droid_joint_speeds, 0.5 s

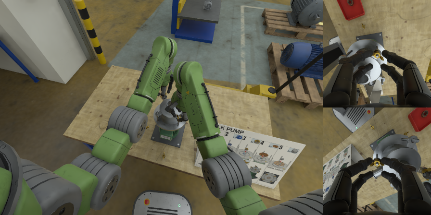R joints -22 -16 87 42 120 149 93, 474 -42 1051, 0 0 -100, 67 74 0, 18, tips 18 -17 147, 18 17 146, -18 17 147, -18 -17 147. L joints -16 24 49 37 124 142 -61, 600 44 1051, 0 0 -100, 93 -37 0, 18, tips 18 17 147, 18 -17 146, -18 -17 147, -18 17 147. Torso joints 813. Base. Head 6 56. Camera 105 7 1648, 56 5 -83, 10 -100 0

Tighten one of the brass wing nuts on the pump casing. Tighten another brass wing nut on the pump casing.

[0.00, -0.06, 0.23, -0.28, 0.18, -0.23, -2.06, 0.86, 0.000, 0.000, 0.000, 0.000, 0.000, 0.000, 0.000, 0.000, 0.000, 0.000, 0.000, 0.000, 0.00, 0.09, -0.30, 0.31, -0.17, 0.22, 2.06, 0.86, 0.000, 0.000, 0.000, 0.000, 0.000, 0.000, 0.000, 0.000, 0.000, 0.000, 0.000, 0.000, 0.001, 0.000, 0.000, 0.000, 0.00, 0.00]
